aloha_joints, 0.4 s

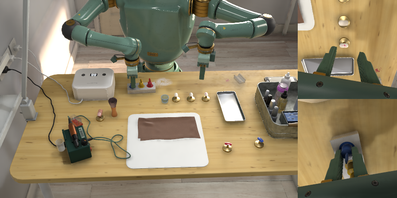R joints 97 18 -96 108 -132 102 -47, 438 -25 792, 0 0 -100, -96 -29 0, 18. L joints 97 70 -76 128 133 -120 12, 419 294 894, -1 0 -100, -100 -4 1, 42. Torso joints 201. Base. Camera 1595 374 1753, -73 -20 -66, -25 97 -2
[1.698, 1.214, -1.331, 2.242, 2.325, -2.087, 0.203, 0.38, 1.691, 0.318, -1.674, 1.893, -2.299, 1.779, -0.828, 0.17, 0.201, 0.000, 0.000, 0.000]

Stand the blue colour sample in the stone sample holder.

[1.699, 1.214, -1.331, 2.242, 2.326, -2.088, 0.203, 0.38, 1.687, 0.322, -1.675, 1.895, -2.300, 1.774, -0.827, 0.38, 0.201, 0.000, 0.000, 0.000]
